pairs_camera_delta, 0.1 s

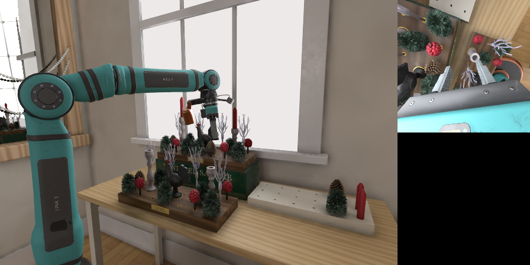R 67 8 920, 14 98 15, 1 15 -99, 56. Camera 445, -2 -99 -15

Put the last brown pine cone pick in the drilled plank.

position x=+67 y=+9 z=-9 rotation rx=+0.1 ry=+0.5 rz=-2.2
